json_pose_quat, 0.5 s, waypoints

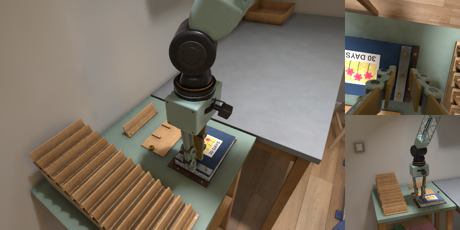R 803 182 68, 1 0 -100, 17 99 0, 28. Base. Camera 664 544 574, 36 -66 -66, -90 -42 -7
{"arm": {"position": [0.803, 0.182, 0.068], "rotation": [0.003, 0.086, 0.996, 0.001], "gripper": 0.028}, "base": [0.000, 0.000, 0.000]}

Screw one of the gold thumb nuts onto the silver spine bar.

{"arm": {"position": [0.870, 0.173, 0.094], "rotation": [0.000, -0.165, 0.986, 0.000]}}
